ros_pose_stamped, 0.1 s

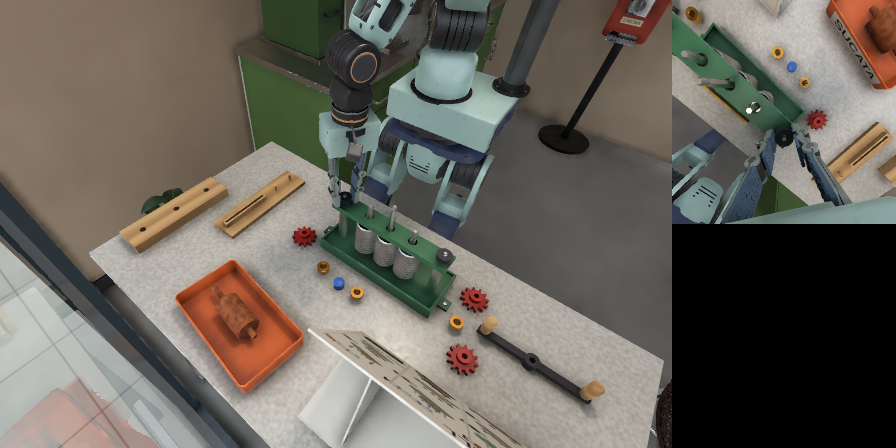R 398 -19 154, 0 1 -100, 83 -56 0, 28. Base. Camera 857 280 671, -55 -38 -75, -60 80 2
pose: {position: {x: 0.3976, y: -0.0193, z: 0.1541}, orientation: {x: -0.883, y: -0.470, z: -0.003, w: 0.002}}
gripper: {position: 0.0281}
base: {forward: 0.0000, left: 0.0000, turn_left: 0.000}

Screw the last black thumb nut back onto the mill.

pose: {position: {x: 0.3976, y: -0.0193, z: 0.1541}, orientation: {x: -0.972, y: -0.234, z: -0.003, w: 0.002}}
gripper: {position: 0.0217}
